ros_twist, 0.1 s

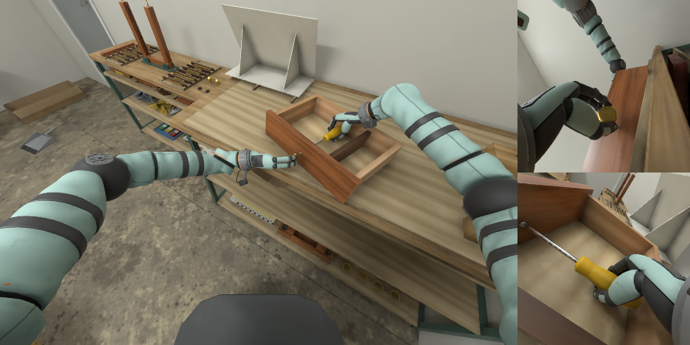R 645 -259 39, -13 18 -97, 83 56 -1, 0, tips 12 33 103, 17 45 104, 4 41 103. L 527 -95 63, 36 -91 -19, 64 39 -66, 20, tips 12 -24 104, 22 -58 105, 5 -54 105. Base. Head 0 42. Camera 176 -2 464, 60 0 -80, 0 -100 0

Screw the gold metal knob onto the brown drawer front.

right_twist: {linear: {x: 0.000, y: 0.000, z: 0.000}, angular: {x: 0.00, y: 0.00, z: 0.00}}
right_gripper: {position: 0.000}
right_thumb: {thumb_x: 0.000, thumb_y: 0.000, thumb_z: 0.000}
right_index: {index_x: 0.000, index_y: 0.000, index_z: 0.000}
right_middle: {middle_x: 0.000, middle_y: 0.000, middle_z: 0.000}
left_twist: {linear: {x: 0.005, y: -0.006, z: -0.003}, angular: {x: -0.05, y: 0.05, z: 0.03}}
left_gripper: {position: 0.005}
left_thumb: {thumb_x: 0.000, thumb_y: 0.000, thumb_z: 0.000}
left_index: {index_x: 0.000, index_y: 0.000, index_z: 0.000}
left_middle: {middle_x: 0.000, middle_y: 0.000, middle_z: 0.000}
cmd_vel: {linear: {x: 0.000, y: 0.000}, angular: {z: 0.00}}
head: {pan: 0.00, tilt: 0.00}
